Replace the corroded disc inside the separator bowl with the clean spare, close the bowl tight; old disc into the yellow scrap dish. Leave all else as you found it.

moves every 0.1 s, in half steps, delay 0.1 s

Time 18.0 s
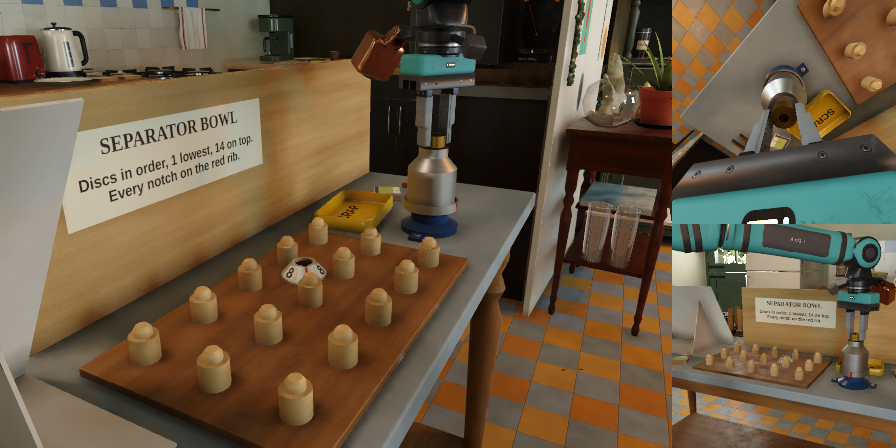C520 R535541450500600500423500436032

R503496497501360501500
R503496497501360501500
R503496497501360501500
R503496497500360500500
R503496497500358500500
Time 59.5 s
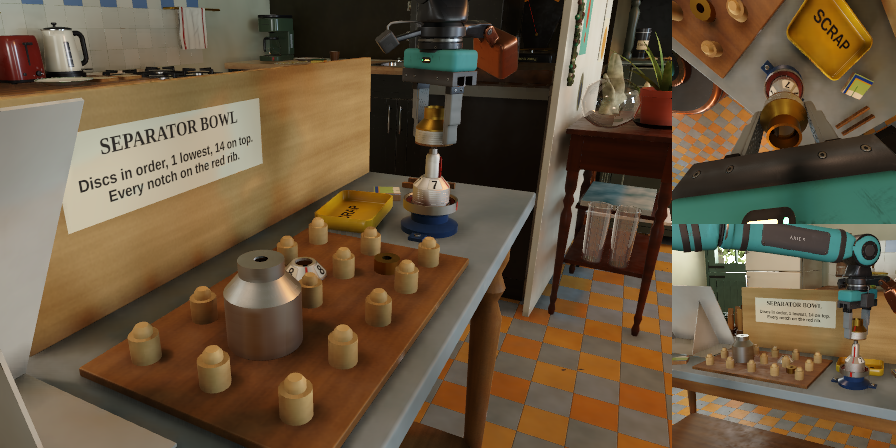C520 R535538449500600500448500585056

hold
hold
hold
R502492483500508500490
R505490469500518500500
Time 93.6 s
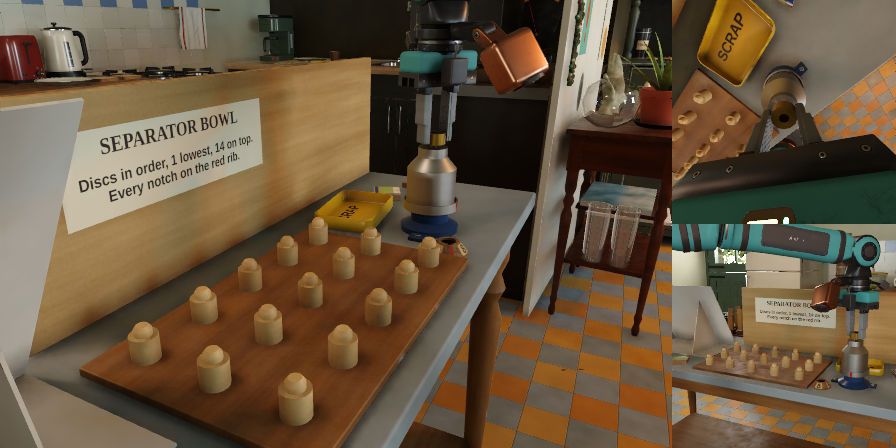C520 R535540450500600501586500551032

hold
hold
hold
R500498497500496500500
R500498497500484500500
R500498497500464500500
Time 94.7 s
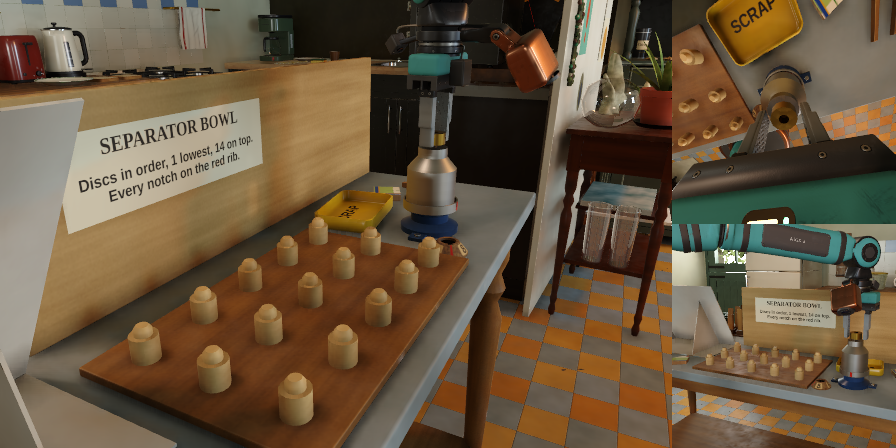C520 R535541450500600500539500592044

R503496497503360500500
R501496496503360500500
R500498497501362501500
R501498499501362499500
R501498499501362499500
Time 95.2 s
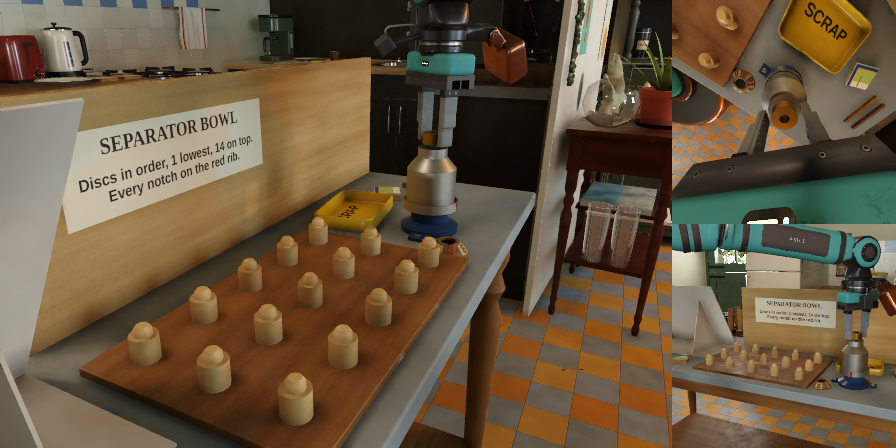C520 R535541449500600500451500587044

R503496497501362499500
R501496496501362501500
R501496499501360501500
R501496499500360500500
R501496499500360500500
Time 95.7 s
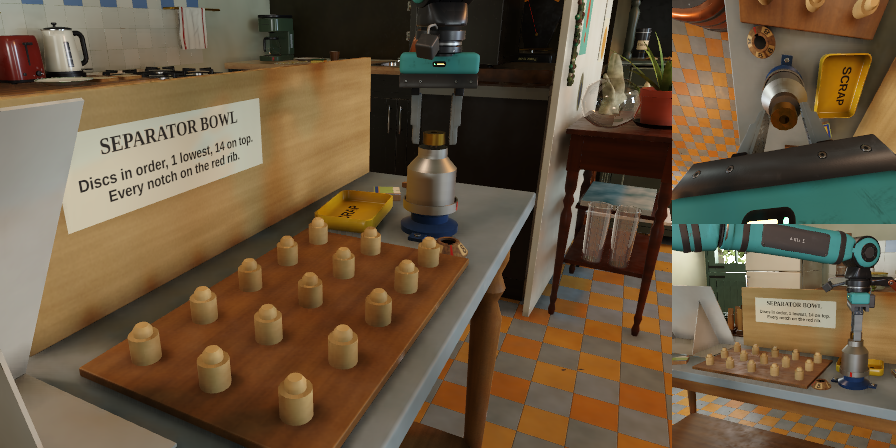C520 R535540449500600500400500494044

R501498499500362500500
R503498497500362500500
R503498497500362500500
R503496497500362500500
R501496499500362500500
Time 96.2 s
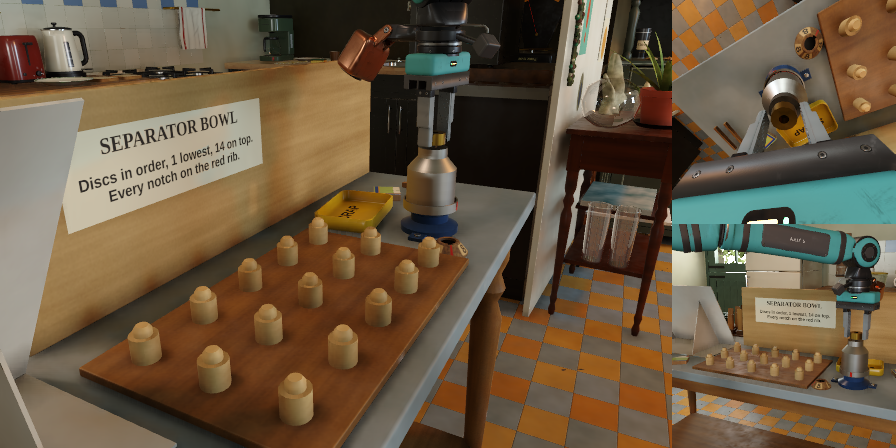C520 R535541449500600500452501412044

R501496499500360500500
R500496497500360500500
R500498497500360500500
R501498499500362500500
R501498499500362500500
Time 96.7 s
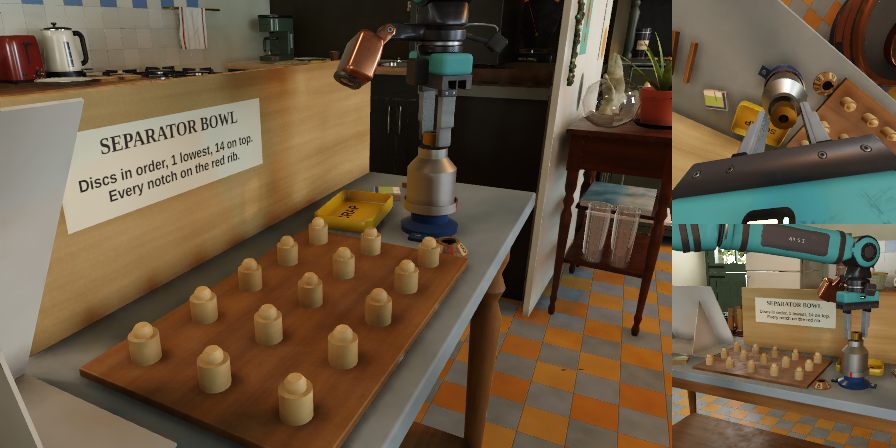C520 R535540449500600501550501413044

R501496499499364499500
R503496497499368499500
R501496499500390497500
R501498499501420499500
R500498497500454500500
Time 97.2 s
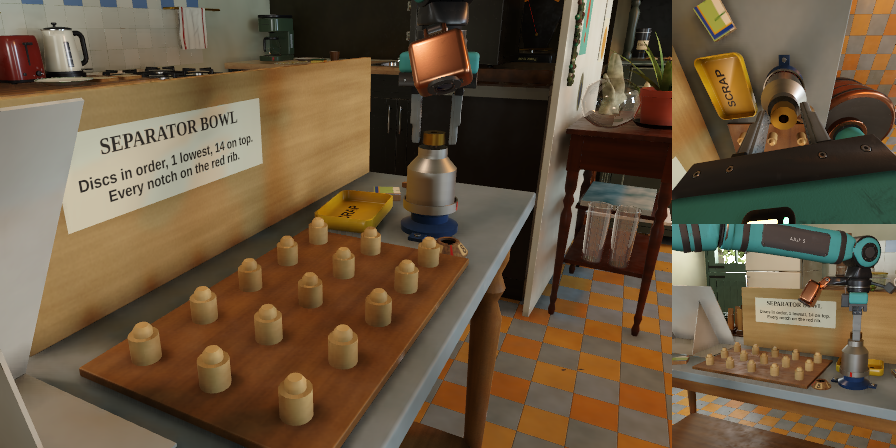C520 R535540450500600500599500487044

R501498496500478500460
R503496497500492500460
R501496499500498500467
hold
R501496499500502500500
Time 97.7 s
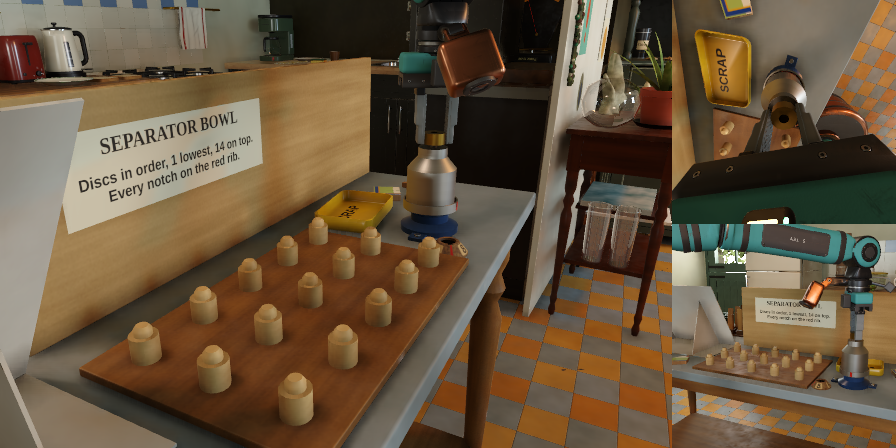C520 R535540450500600500600500502032

R501496499500516500500
R501496499500534500500
R501496499500566500500
R501496499500598500500
R501496499500620500500
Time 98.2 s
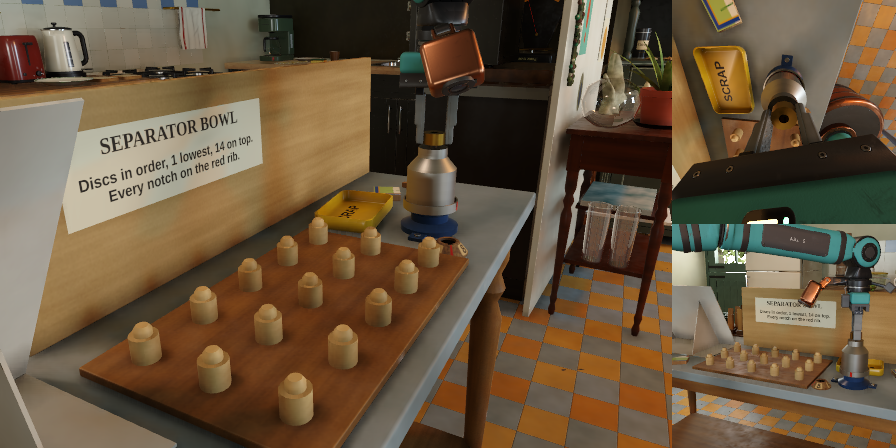C520 R535540450500600500598500478032

R501496499500632500500
R501496499500636500500
R501496499500638500500
R503496497500638503500
R503496497500638503500
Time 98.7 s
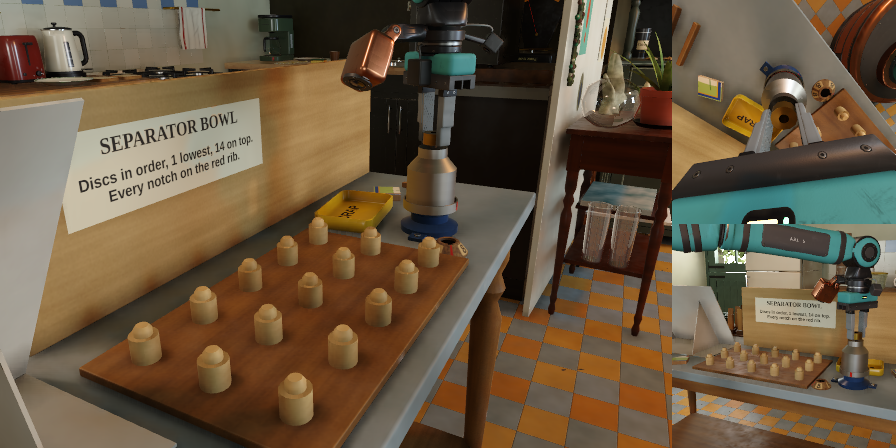C520 R535540450500600500538500407032

R503496497500638503500
R503496497501638501500
R503496497501638501500
R503496497501638501500
R503496497501638501500
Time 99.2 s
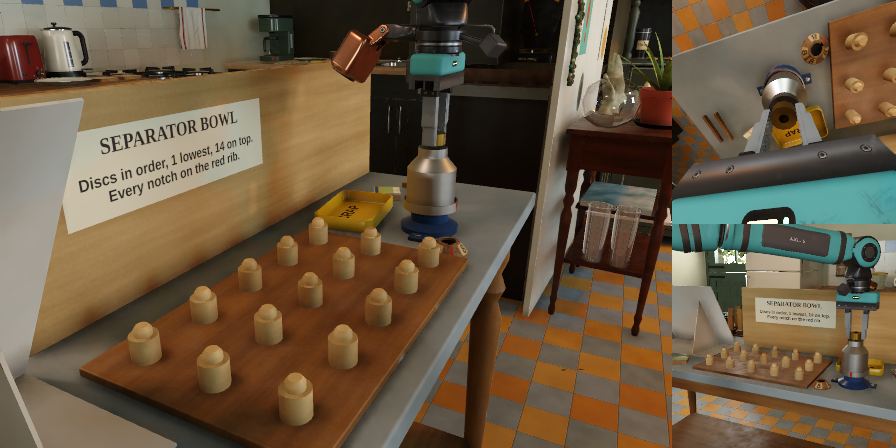C520 R535541450500600500442500419032

R503496497501638501500
R503496497501638501500
R503496497501638501500
R503496497501638501500
R501496499500638503500
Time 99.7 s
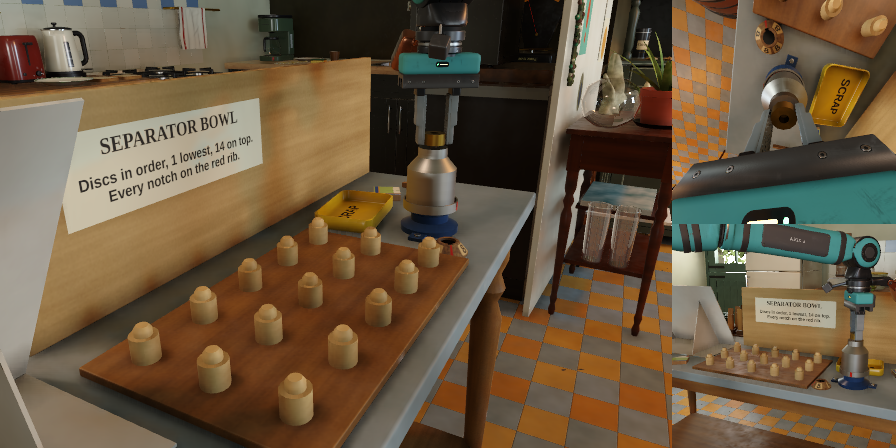C520 R535541450500600500401500516032

R501496499500638503500
R501496499500638503500
R501496499501638501500
R500496497501638501500
R500496497501638501500
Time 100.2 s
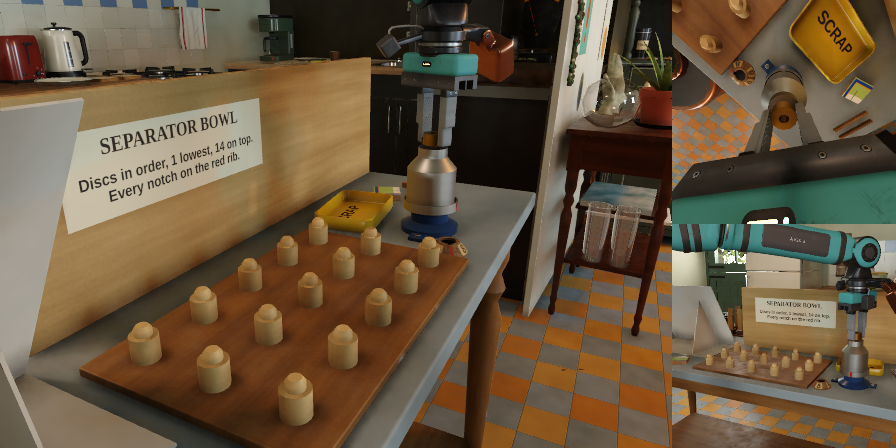C520 R535541450500600500452500588032

R501496499501638501500
R501496499501638501500
R501496499501638501500
R501496499501636501500
R501496499501618501500
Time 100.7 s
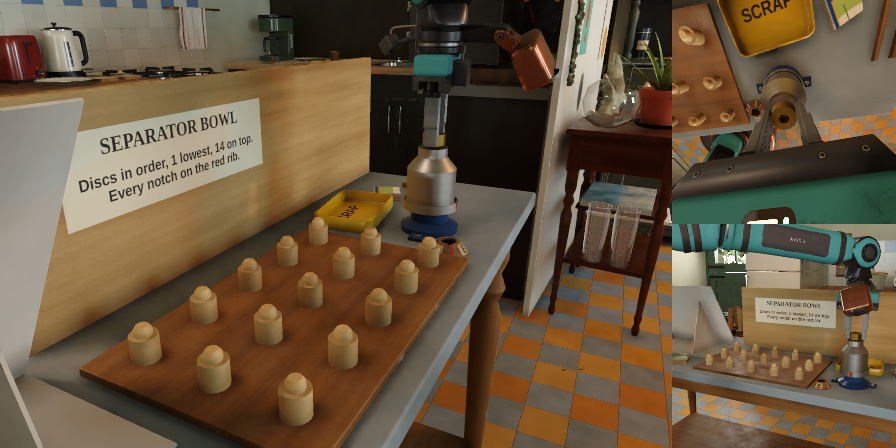C520 R535541450500600500548500587032

R501496499501592501500
R501496499501556501500
R501496499501528501500
hold
hold
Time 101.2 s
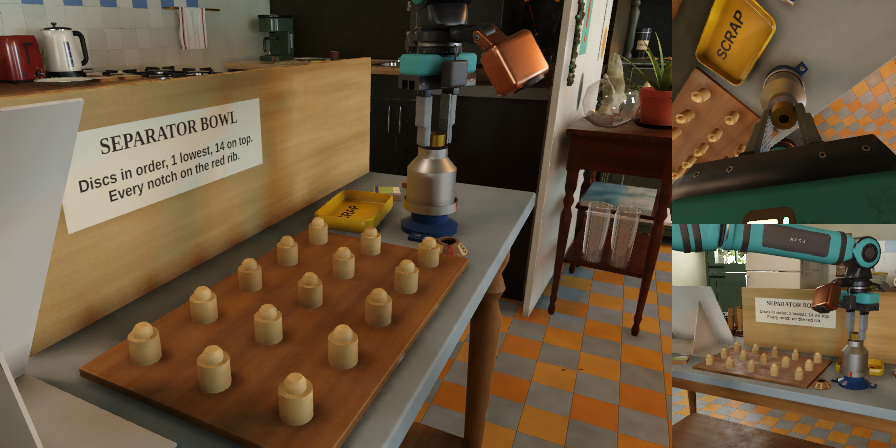C520 R535541450500600500586500551032

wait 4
R501494499
hold
hold
R501494499501500501512
hold
hold
hold
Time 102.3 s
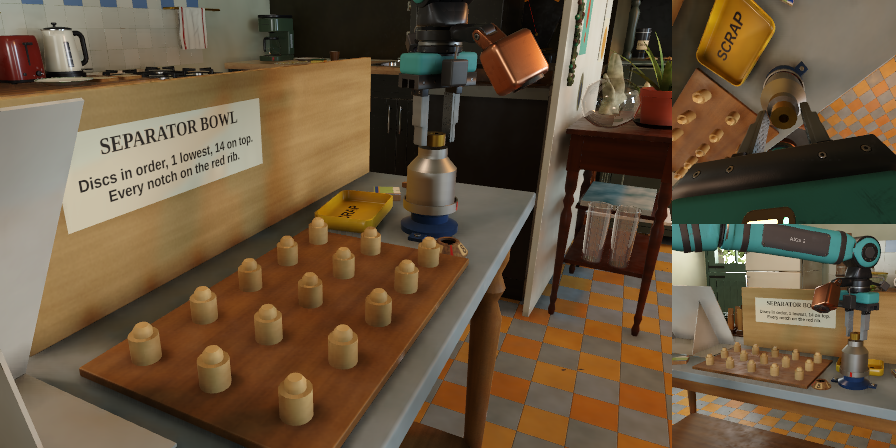C520 R535540450500600500586500551044

R501498499500494500500
R501498499500480500500
R501498499500454500500
R501498496500420500500
R501498496500390500500
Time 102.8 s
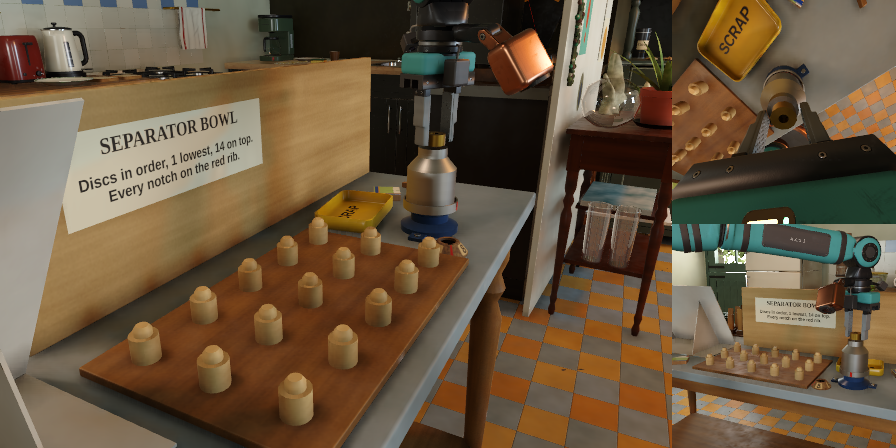C520 R535540450500600500577500564044

R503496497501372499500
R501496499501364499500
R501496499503362500500
R500498497500362500500
R501498499500362500500
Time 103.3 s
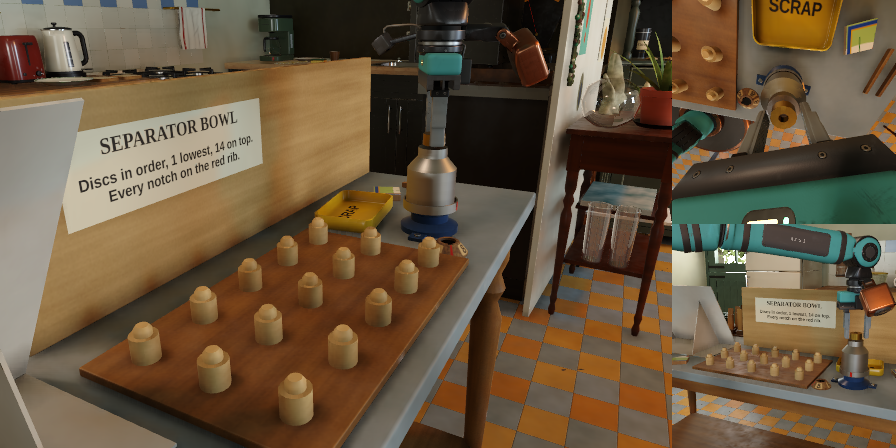C520 R535540450500600500494500600044

R501498499501360499500
R503498497503360500500
R501496496501360501500
R501496496501362501500
R501496499501362501500
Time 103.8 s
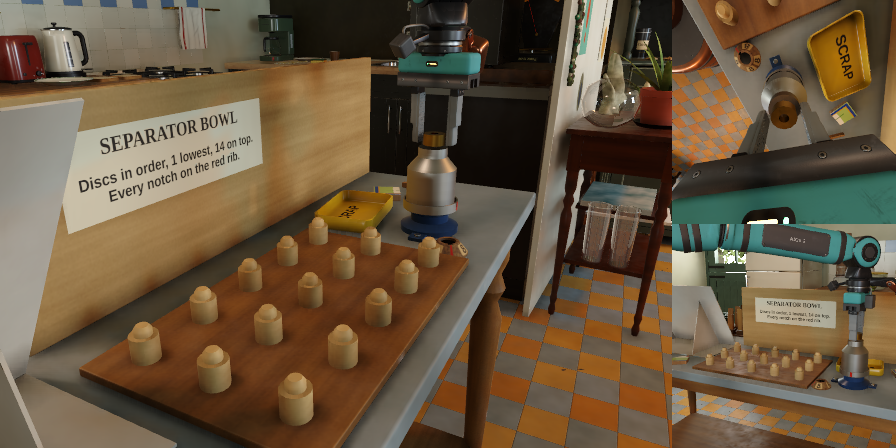C520 R535540450500600500412500547044

R501498499501362501500
R501498499500362500500
R501498499501362499500
R501496499501362499500
R503496497501360501500
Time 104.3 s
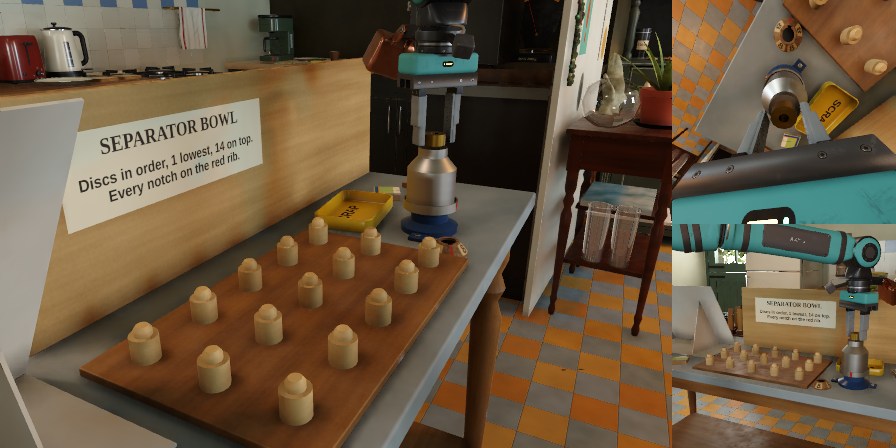C520 R535541450500600501419501442044

R503496497500360500500
R503498497500360500500
R501498499500362500500
R501498499500362500500
R501498499500362500500
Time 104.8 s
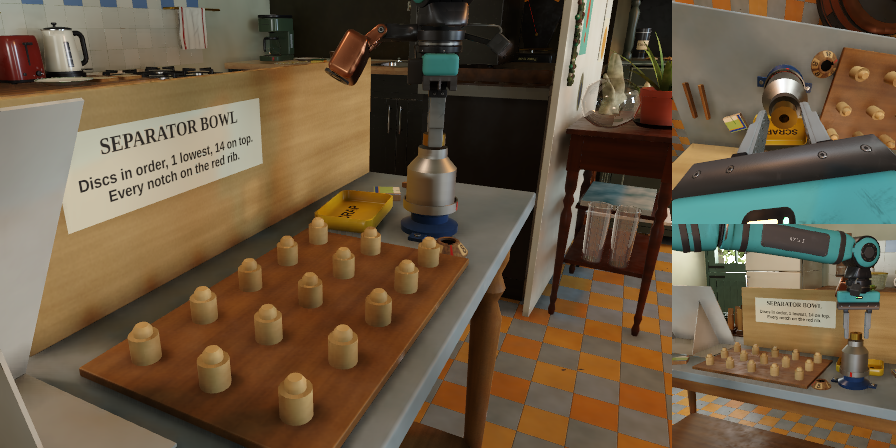C520 R535540450500600501507501400044

R500498497499362499500
R501496496499362499500
R501496499499362499500
R501496499500362500500
R501498499500372500500
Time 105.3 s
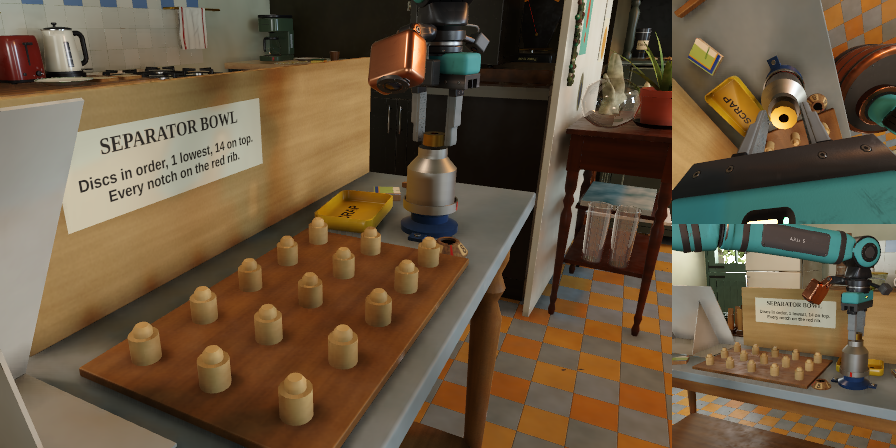C520 R535540450500600500583500444044

R501498499501398499500
R503498497501430499500
R501496496501462499500
R501496496500484500460
R500496497500496500460
